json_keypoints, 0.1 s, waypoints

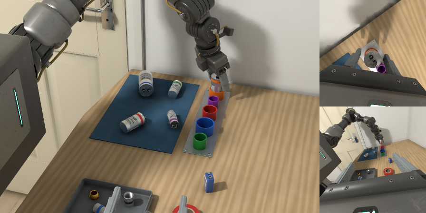R 466 -75 213, -10 99 -7, 99 10 -4, 110. L 504 588 60, 25 21 -95, 66 -75 1, 65. Camera 633 -649 847, -20 79 -58, 97 25 0
{"right": {"points": [478.6, -193.6, 221.4, 401.8, -80.9, 215.4, 531.1, -68.1, 210.4]}, "left": {"points": [473.6, 562.4, 173.9, 531.5, 555.5, 60.7, 475.6, 619.5, 60.1]}}

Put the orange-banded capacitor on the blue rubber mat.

{"right": {"points": [478.6, -193.6, 221.5, 401.8, -80.9, 215.5, 531.1, -68.1, 210.4]}, "left": {"points": [472.5, 562.8, 173.5, 513.2, 576.7, 60.5, 493.4, 599.9, 60.3]}}
